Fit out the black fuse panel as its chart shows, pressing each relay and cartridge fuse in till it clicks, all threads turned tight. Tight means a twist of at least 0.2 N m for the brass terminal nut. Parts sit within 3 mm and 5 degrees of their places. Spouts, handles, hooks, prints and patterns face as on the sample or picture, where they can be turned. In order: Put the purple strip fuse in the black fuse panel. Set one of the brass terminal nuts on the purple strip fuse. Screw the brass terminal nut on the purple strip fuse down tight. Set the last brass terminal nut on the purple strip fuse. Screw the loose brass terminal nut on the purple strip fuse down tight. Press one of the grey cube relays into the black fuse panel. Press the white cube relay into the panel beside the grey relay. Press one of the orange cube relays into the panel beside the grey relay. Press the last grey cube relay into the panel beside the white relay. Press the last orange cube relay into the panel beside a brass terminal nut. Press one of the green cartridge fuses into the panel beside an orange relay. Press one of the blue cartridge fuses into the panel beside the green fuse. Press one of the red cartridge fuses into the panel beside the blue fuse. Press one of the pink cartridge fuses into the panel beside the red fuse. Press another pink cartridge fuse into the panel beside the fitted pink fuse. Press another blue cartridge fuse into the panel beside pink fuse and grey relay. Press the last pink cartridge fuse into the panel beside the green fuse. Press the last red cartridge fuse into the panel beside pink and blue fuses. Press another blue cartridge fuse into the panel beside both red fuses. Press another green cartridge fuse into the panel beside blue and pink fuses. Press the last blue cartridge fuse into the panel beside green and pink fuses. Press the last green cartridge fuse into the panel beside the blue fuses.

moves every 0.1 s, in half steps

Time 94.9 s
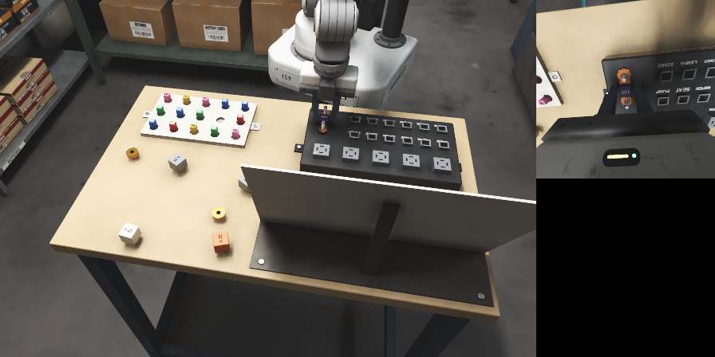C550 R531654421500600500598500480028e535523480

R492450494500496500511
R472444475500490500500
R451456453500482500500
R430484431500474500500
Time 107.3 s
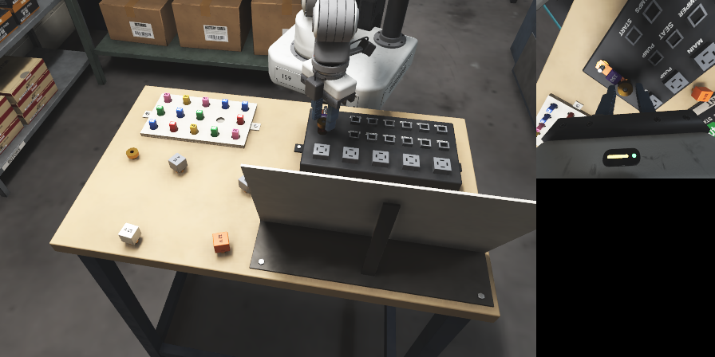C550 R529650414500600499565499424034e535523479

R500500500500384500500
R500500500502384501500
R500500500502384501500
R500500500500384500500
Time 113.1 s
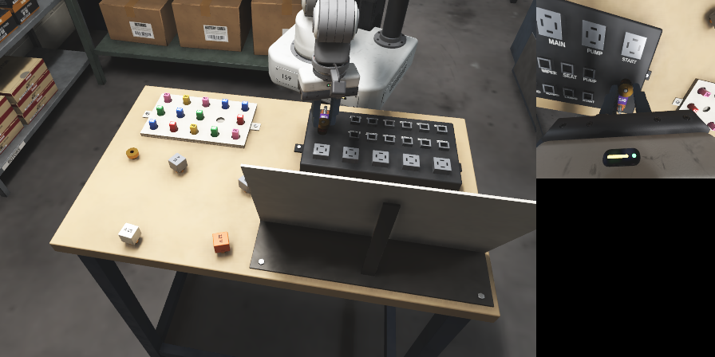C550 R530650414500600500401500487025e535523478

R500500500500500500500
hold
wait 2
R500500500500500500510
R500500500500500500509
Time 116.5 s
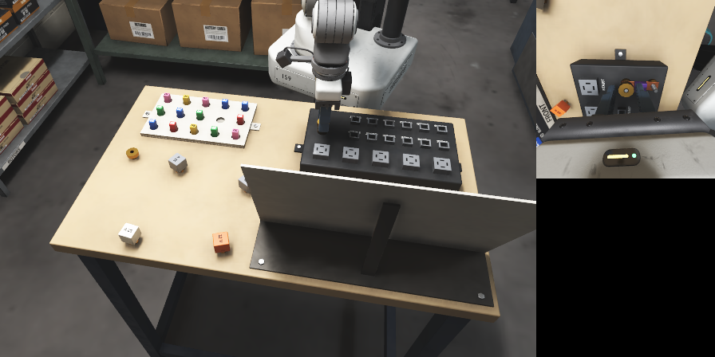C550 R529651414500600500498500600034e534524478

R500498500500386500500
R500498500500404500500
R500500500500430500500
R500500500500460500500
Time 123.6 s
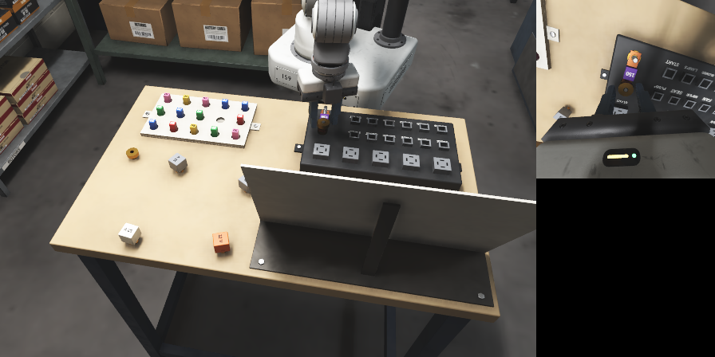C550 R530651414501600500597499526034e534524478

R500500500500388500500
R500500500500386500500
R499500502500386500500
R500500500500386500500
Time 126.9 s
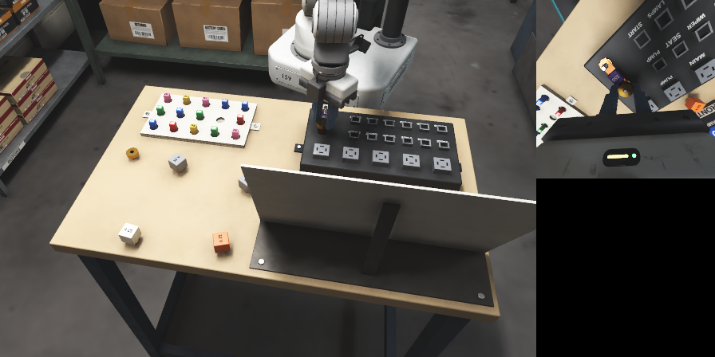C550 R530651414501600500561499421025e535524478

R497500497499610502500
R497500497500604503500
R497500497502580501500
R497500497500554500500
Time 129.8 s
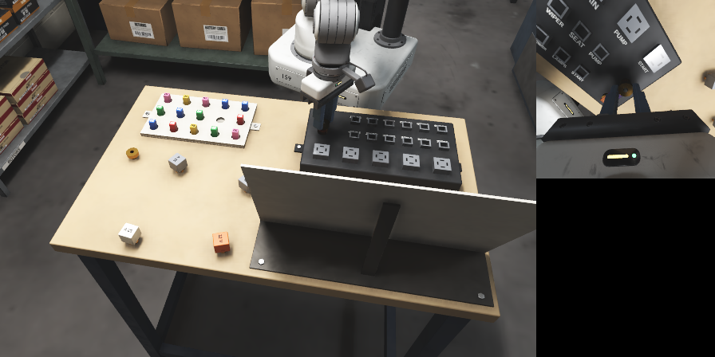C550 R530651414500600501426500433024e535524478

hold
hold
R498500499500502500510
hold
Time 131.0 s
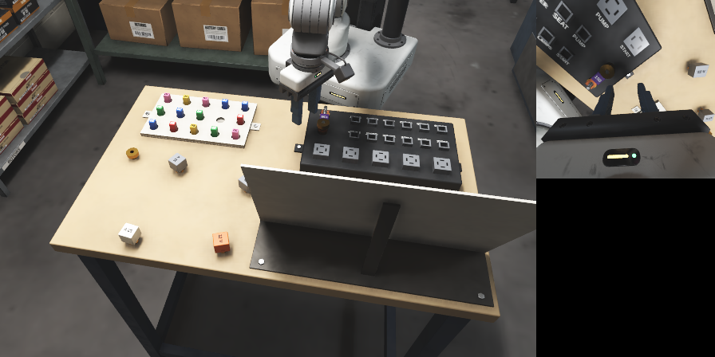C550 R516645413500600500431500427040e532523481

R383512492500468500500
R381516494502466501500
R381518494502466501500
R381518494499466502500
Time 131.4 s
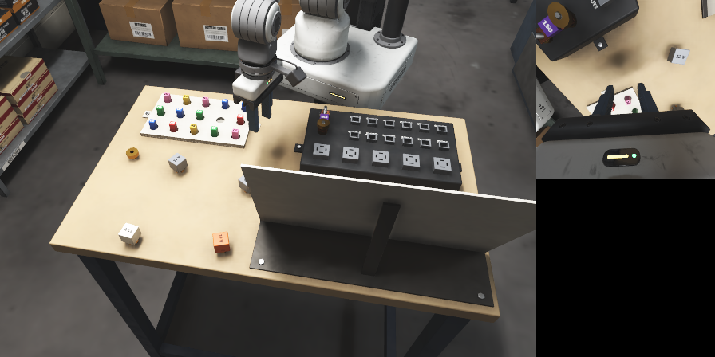C550 R493649412500600501449501414040e524525475

R381516494499466502500
R383516492499466502500
R383518492502466501500
R383518492502466501500
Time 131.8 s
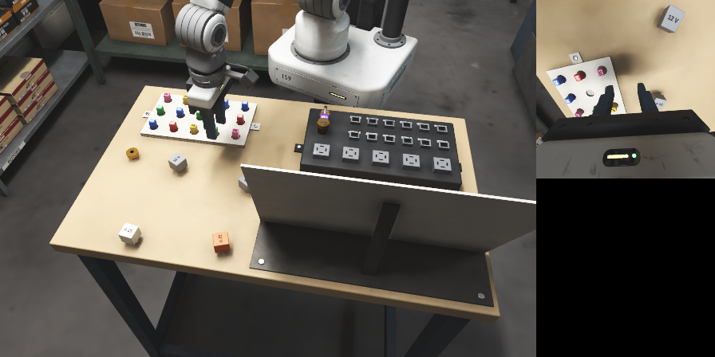C550 R469652411500600500471500404040e512530468

R381516494500466503500
R381516494499468502500
R381516494499468502500
R383516492500466500500
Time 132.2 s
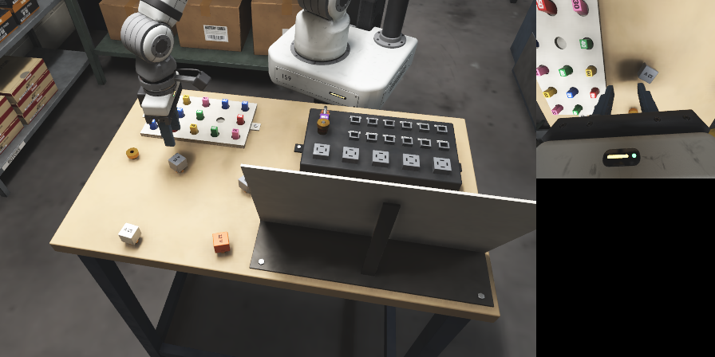C550 R445655410500600500493500400040e498537463

R385516492500466500500
R394516494499474502500
R406520496500482503500
R434524498500490503500
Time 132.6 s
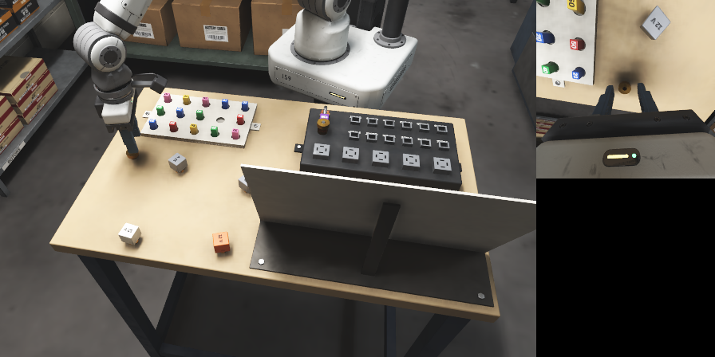C550 R425659409500600500511500401040e486546460

R461526497
R486518499
R496506499
R500500500500500500500
hold
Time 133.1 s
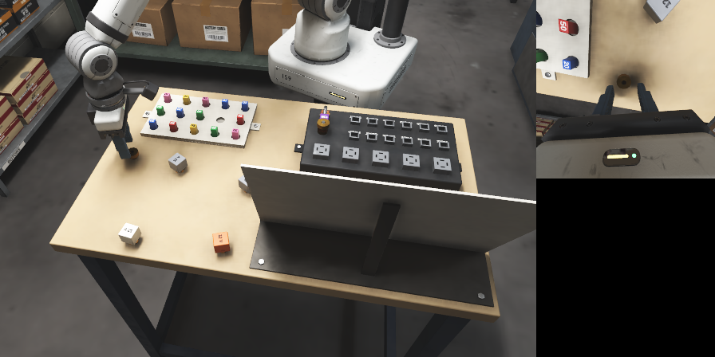C550 R422662409499600500511500401040e482550458

hold
R507506503500496500500
R514512509500494500500
R512518507500494500500
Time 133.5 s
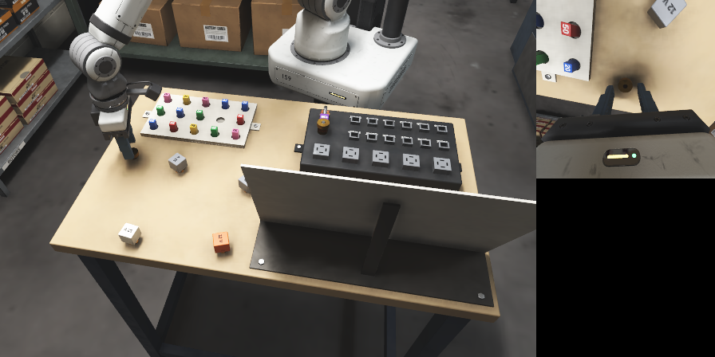C550 R423664410499600500514500401040e482550458

R504518501500498500497
R500514500
R500508500
hold
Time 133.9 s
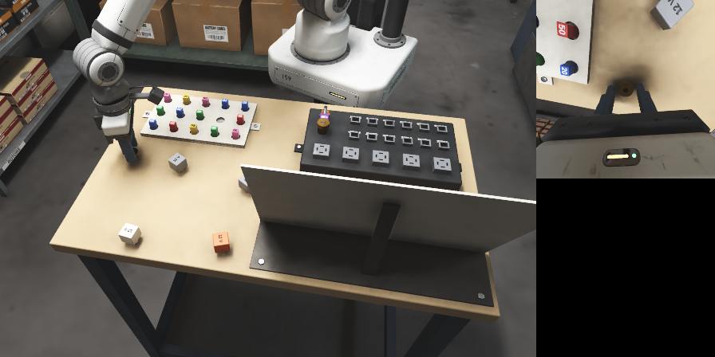C550 R424666410499600500514500401037e481551458

hold
R500500500500500500463
hold
hold
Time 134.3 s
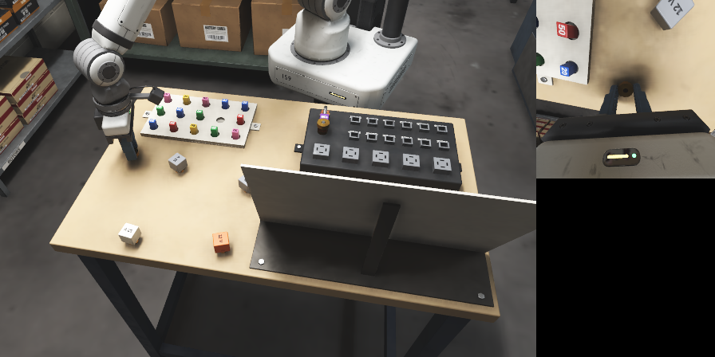C550 R424666410499600500514500401026e481551458

hold
R502494501
R509472502500498500500
R520448504500492500500
R552440509500480500500
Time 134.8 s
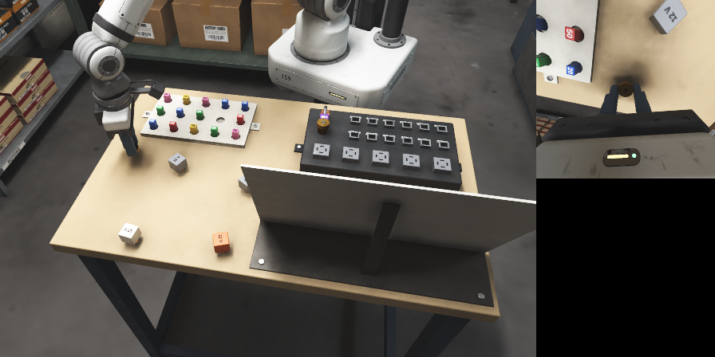C550 R425662410499600500516500401025e484548459

R581452514500470500500
R601468515500462500500
R605478516500458500500
R605484516501458498500
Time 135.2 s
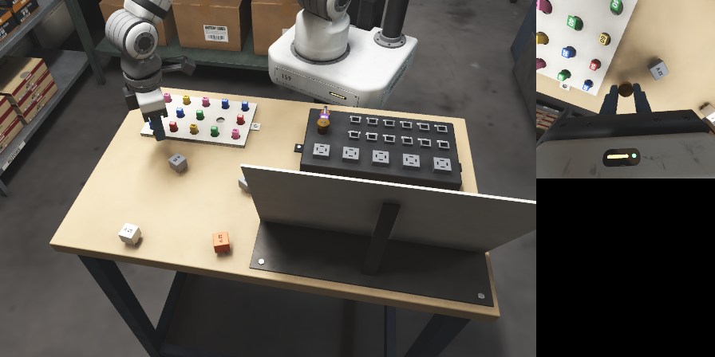C550 R443654413499600500540500408025e497537465

R606486519501458498500
R606486519501458498500
R604484517498458499500
R604484517498460499500
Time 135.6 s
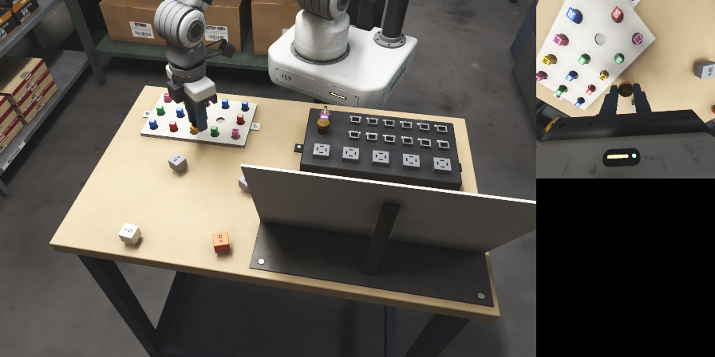C550 R464651416499600500565500424025e509530471

R604484517501460498500
R604486517501458498500
R605486516501458498500
R604486517500458500500
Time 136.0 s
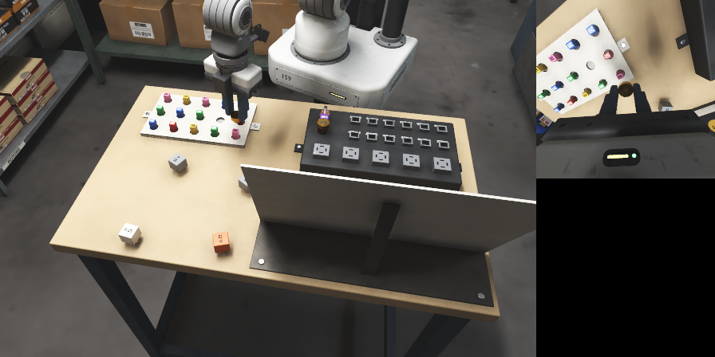C550 R485648419499600499584500445025e521525478

R604484517500460500500
R604484517500460497500
R604484517500458497500
R605486516501458498500
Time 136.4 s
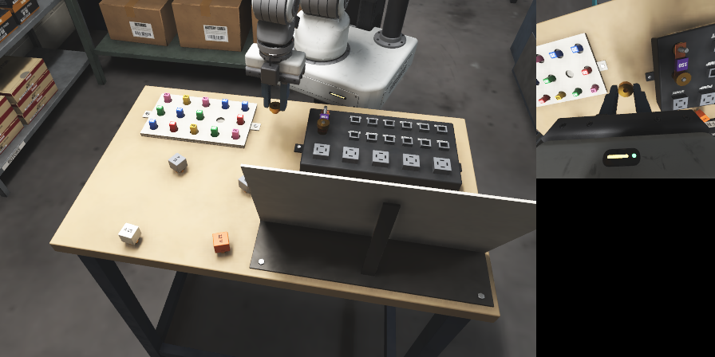C550 R506645423500600499596500471025e530522487

R604486515500460500500
R601488515501468498500
R591492515500476497500
R566504510500486497500
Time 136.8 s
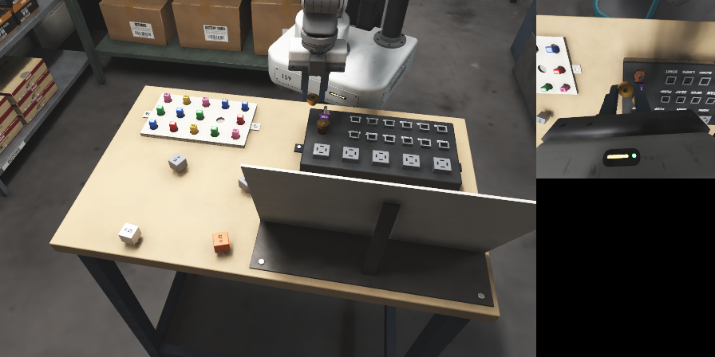C550 R527643426499600499600501494025e535521495

R540514504
R517514501
hold
hold
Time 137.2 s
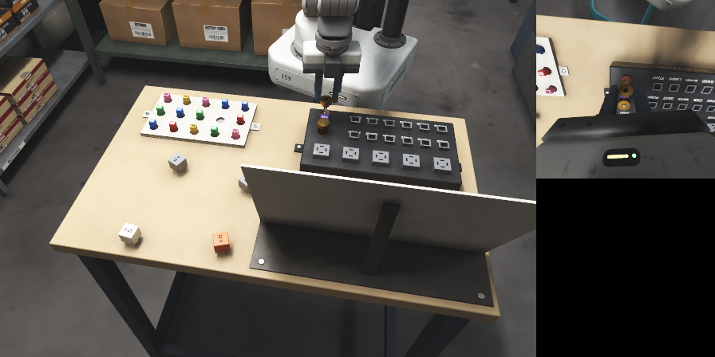C550 R532645427500600499600500497025e536521494

hold
hold
R501502498
R501504498
R501506498
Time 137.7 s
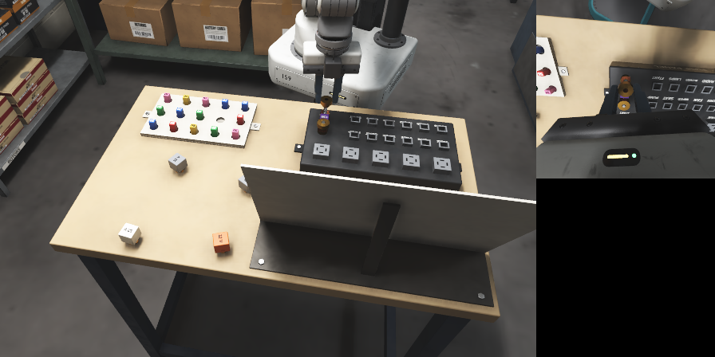C550 R532646427500600499600500497025e536521493

R500508500
R500512500
R500512500
R500512500
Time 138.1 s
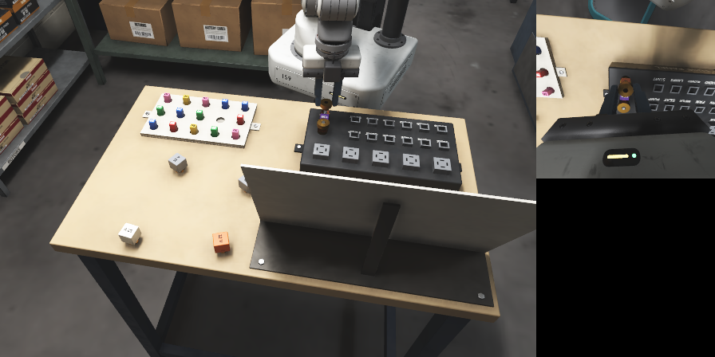C550 R532648427500600499600500497025e536521491

R500512500
R500512500
R500510500
R500506500
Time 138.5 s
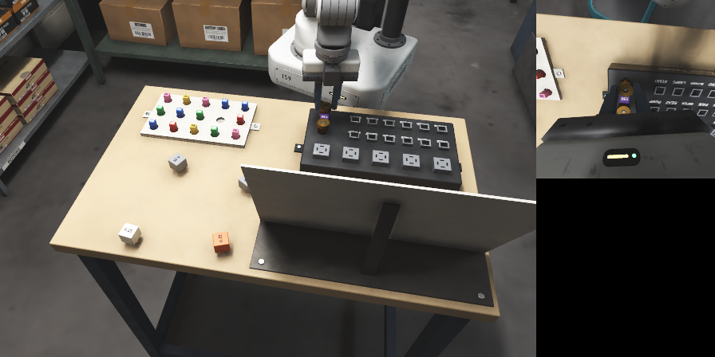C550 R532650427500600499600500497025e536521489

hold
hold
R500502500500514500500
R500502500500526500500
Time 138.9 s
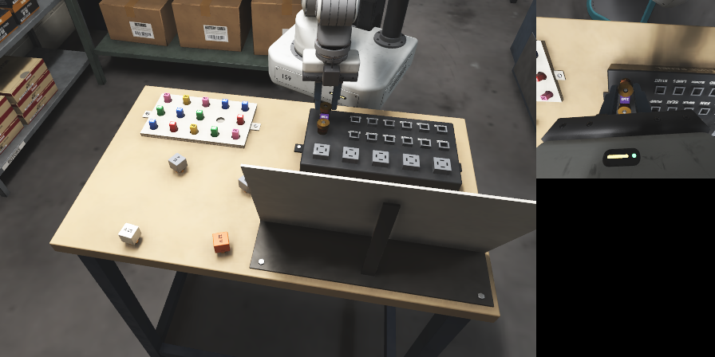C550 R532650427500600499600500491025e536521489

R500502500500534500500
R500500500500538500500
R500500500500562500500
R500500500500588500500
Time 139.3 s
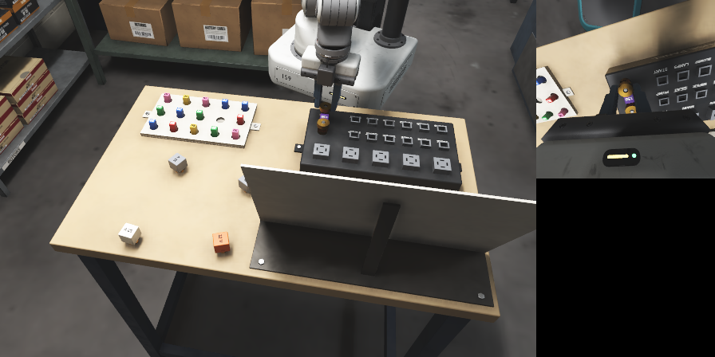C550 R532650427500600499590500457025e536521489

R500500500500602500500
R500500500500604500500
R499500502500606500500
R499500502500606500500
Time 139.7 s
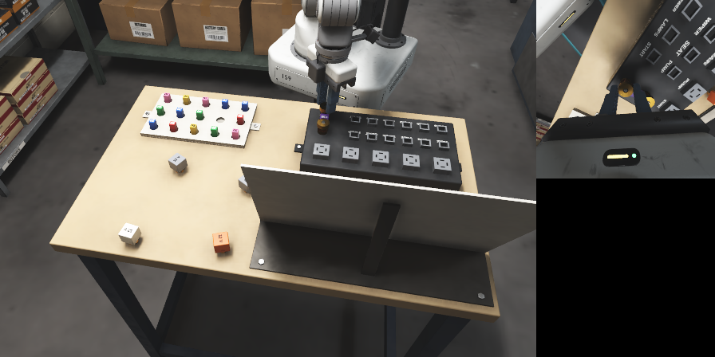C550 R532650427500600500539500408025e536521489

R499500502500606500500
R499500502500606500500
R499500502500606500500
R499500502500606500500
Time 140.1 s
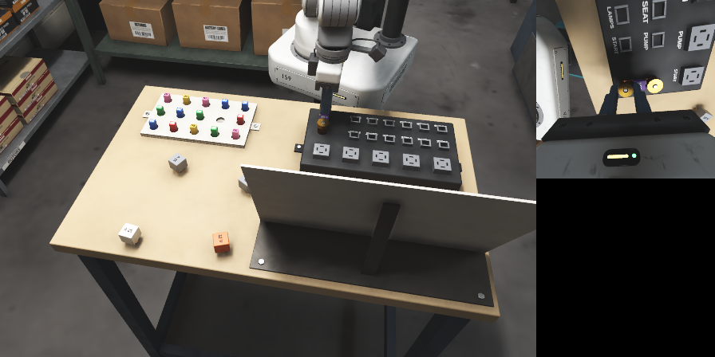C550 R532650427500600500468500405025e536521489

R499500502500606500500
R499500502500606500500
R499500502500606500500
R499500502500602500500
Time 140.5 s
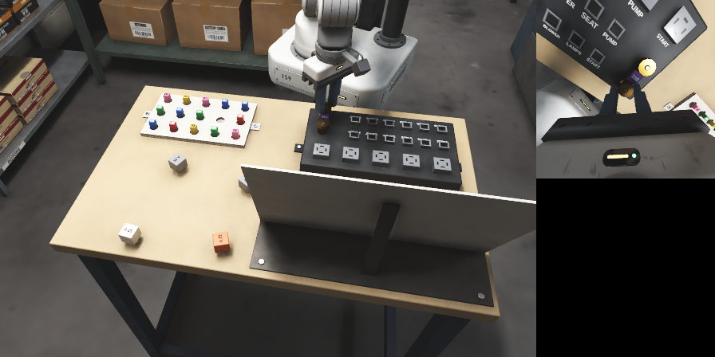C550 R532650427500600500413500451025e536521489

R499500502500582500500
R499500502500560500500
R499500502500532500500
hold
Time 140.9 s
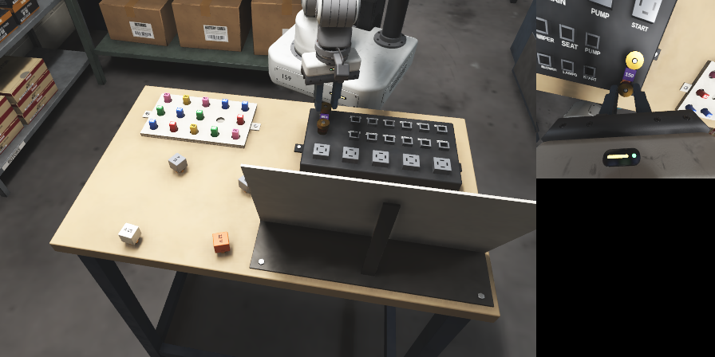C550 R532650427500600500401500484025e536521489

hold
R500500503500500500510
R500500503500500500508
hold
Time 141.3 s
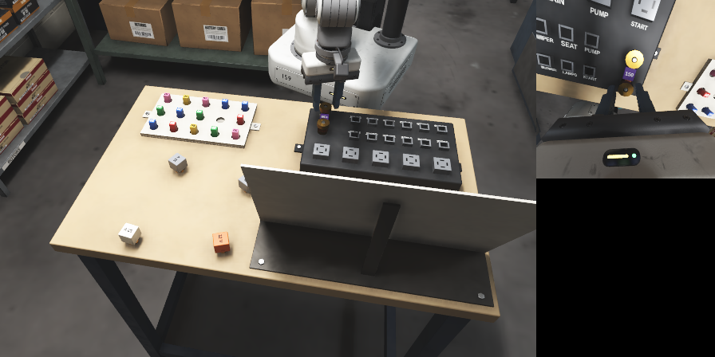C550 R532650427500600500401500485033e536521489

R500500500
R498500499500494500500
R500500500500470500500
R500500500500440500500
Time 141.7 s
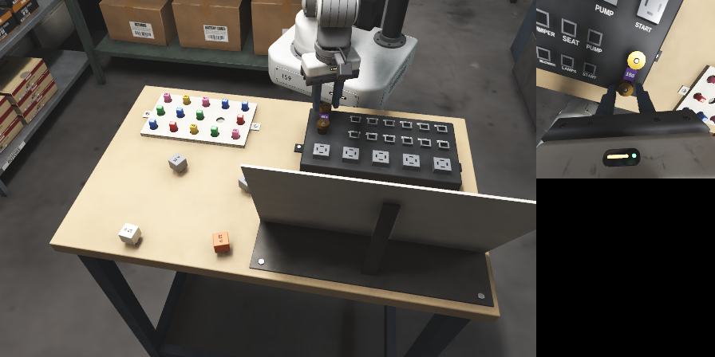C550 R532650427500600500404500472033e536521489

R500500500500410500500
R500500500500392500500
R500500500500384500500
R500500500500382500500
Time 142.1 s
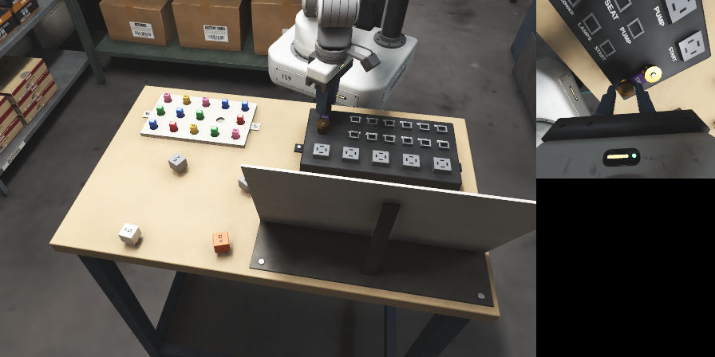C550 R532650427500600500447500415033e536521489

R500500500500382500500
R500500500500382500500
R500498500500382500500
R500498500500382500500
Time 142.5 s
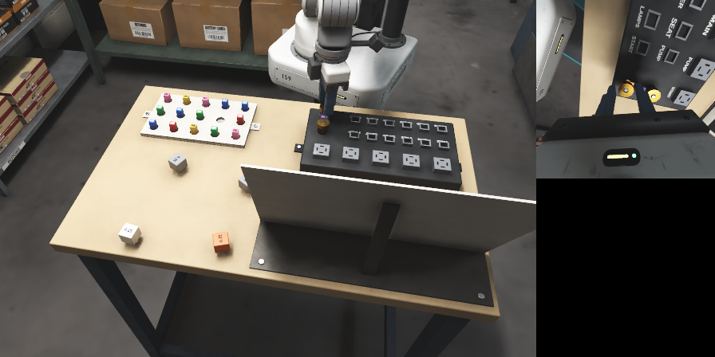C550 R532650427500600500526500403033e536521489

R500500500500382500500
R500500500500382500500
R500500500502382501500
R500500500500382500500
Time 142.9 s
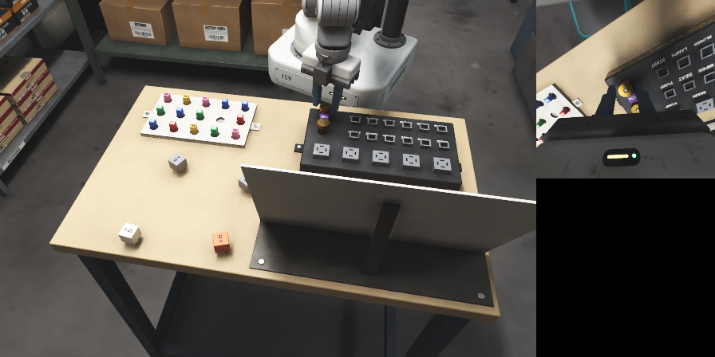C550 R532650427500600500588500452033e536521489

R500500500500382500500
R500500500500382500500
R500500500500380500500
R500500500500380500500
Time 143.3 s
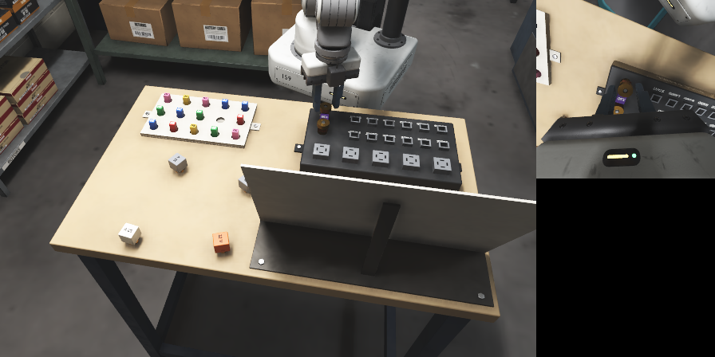C550 R532650427501600499595500532033e536521489

R500500500500382500500
R500498500500382500500
R500498500500382500500
R500500500500382500500
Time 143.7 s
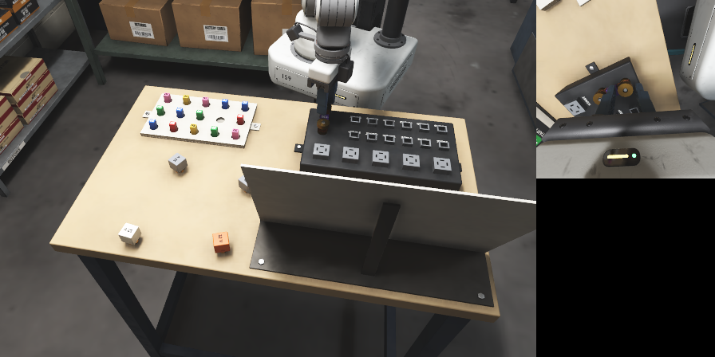C550 R532650427501600500542500591033e536521489

R500500500500382500500
R500500500500382500500
R500500500500382500500
R499500502500380500500
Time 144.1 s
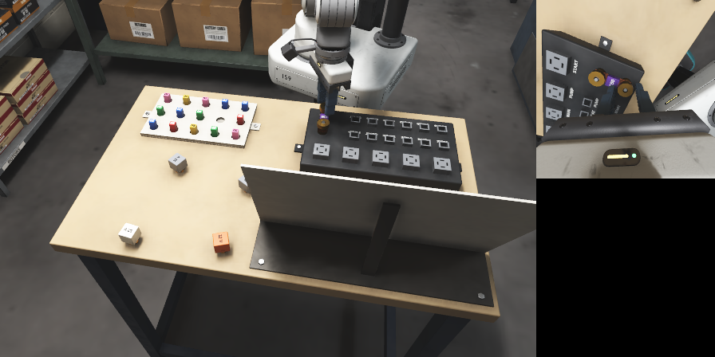C550 R532650427501600500463500593033e536521489

R500500500500380500500
R500500500500386500500
R500500500500408500500
R500500500500434500500
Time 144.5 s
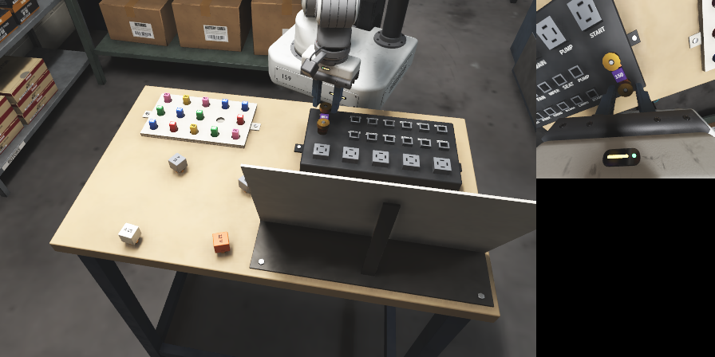C550 R532650427500600501411500546033e536521488

R500500500500464500500
hold
hold
R500498500500500500466
hold
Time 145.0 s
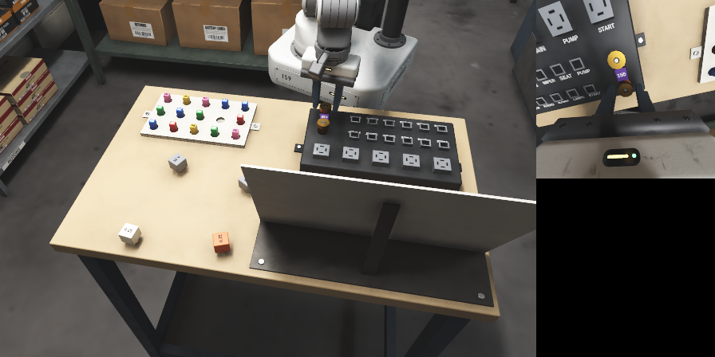C550 R532650427500600501407500536033e536521488

hold
hold
hold
hold
